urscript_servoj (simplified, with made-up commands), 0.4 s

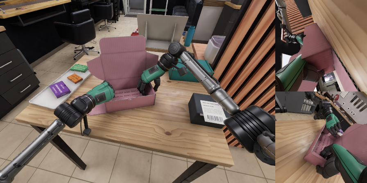R joints 63 25 -37 73 79 -92 -64, 567 -114 30, 1 -2 -100, -7 100 -2, 25, tips 15 29 123, 21 68 124, 4 70 125, -13 69 121, -28 69 109. L joints 26 36 -34 115 15 -29 -51, 591 88 51, 94 11 -33, -14 99 -8, 0, tips 14 -42 123, 16 -53 125, 6 -45 63, -10 -43 56, -22 -42 51. Torso joints 202. Base. Head -6 34. Camera 161 -10 433, 72 -9 -69, -10 -99 2
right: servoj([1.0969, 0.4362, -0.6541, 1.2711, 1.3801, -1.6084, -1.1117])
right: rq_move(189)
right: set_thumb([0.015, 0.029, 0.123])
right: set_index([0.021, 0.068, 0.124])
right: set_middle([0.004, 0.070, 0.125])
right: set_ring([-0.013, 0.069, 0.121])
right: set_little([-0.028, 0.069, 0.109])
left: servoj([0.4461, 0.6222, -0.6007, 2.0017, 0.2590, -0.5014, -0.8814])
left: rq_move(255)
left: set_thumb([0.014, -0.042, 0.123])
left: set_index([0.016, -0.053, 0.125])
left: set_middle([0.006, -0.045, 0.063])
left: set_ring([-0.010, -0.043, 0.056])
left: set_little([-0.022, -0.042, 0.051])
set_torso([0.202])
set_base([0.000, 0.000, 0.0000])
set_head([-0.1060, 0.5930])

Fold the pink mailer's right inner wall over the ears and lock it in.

right: servoj([1.1096, 0.4343, -0.6615, 1.2500, 1.3722, -1.6169, -1.1198])
right: rq_move(236)
right: set_thumb([0.016, 0.039, 0.121])
right: set_index([0.021, 0.062, 0.124])
right: set_middle([0.004, 0.065, 0.124])
right: set_ring([-0.013, 0.067, 0.120])
right: set_little([-0.028, 0.067, 0.109])
left: servoj([0.4168, 0.6001, -0.5979, 1.9608, 0.2024, -0.4438, -0.8951])
left: set_thumb([0.020, -0.072, 0.107])
left: set_index([0.024, -0.021, 0.107])
left: set_ring([-0.010, -0.044, 0.056])
left: set_little([-0.021, -0.041, 0.052])
set_base([0.000, 0.000, -0.0004])
